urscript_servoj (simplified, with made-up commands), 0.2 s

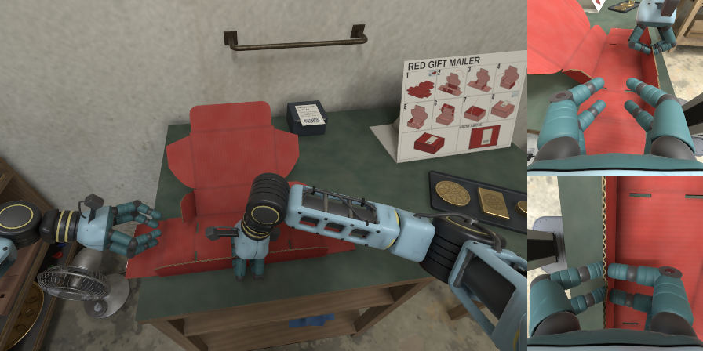R joints 48 27 -70 109 59 -85 71, 380 5 36, 0 26 -97, 100 2 0, 0, tips 19 -14 107, 19 -1 103, -19 -1 102, -19 -14 107. L joints 11 53 -19 96 115 -69 10, 449 188 96, 10 -89 -45, -99 -12 0, 28, tips 19 22 131, 19 -22 131, -19 -22 132, -19 22 131. Torso joints 654. Base. Camera 128 -10 593, 66 -9 -74, -14 -99 0
right: servoj([0.8303, 0.4646, -1.2231, 1.8945, 1.0236, -1.4806, 1.2368])
right: rq_move(255)
right: set_thumb([0.019, -0.014, 0.107])
right: set_index([0.019, -0.001, 0.103])
right: set_middle([-0.019, -0.001, 0.102])
right: set_ring([-0.019, -0.014, 0.107])
left: servoj([0.1858, 0.9180, -0.3338, 1.6815, 2.0004, -1.2031, 0.1762])
left: rq_move(191)
left: set_thumb([0.019, 0.022, 0.131])
left: set_index([0.019, -0.022, 0.131])
left: set_middle([-0.019, -0.022, 0.132])
left: set_ring([-0.019, 0.022, 0.131])
set_torso([0.654])
set_base([0.000, 0.000, 0.0000])

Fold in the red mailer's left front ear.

right: servoj([0.8256, 0.4629, -1.2273, 1.8815, 1.0202, -1.4700, 1.2252])
right: set_thumb([0.019, -0.008, 0.104])
right: set_index([0.019, -0.008, 0.098])
right: set_middle([-0.019, -0.007, 0.099])
right: set_ring([-0.019, -0.004, 0.101])
left: servoj([0.1949, 1.0133, -0.3052, 1.7024, 1.9780, -1.3126, -0.1234])
left: set_index([0.019, -0.023, 0.131])
left: set_middle([-0.019, -0.022, 0.131])
set_torso([0.653])
set_base([0.000, 0.000, 0.0001])
